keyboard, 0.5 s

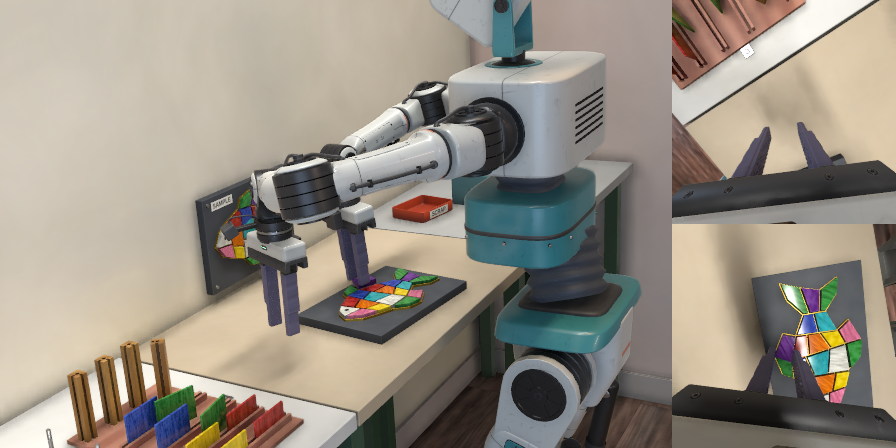R -7 698 1842, 9 99 6, 57 0 -82, 31. L -147 676 1569, 0 100 0, -58 0 81, 49. Base. Camera 751, -2 30 95, 100 8 0

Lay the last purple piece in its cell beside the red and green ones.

R> f7 w1 x6
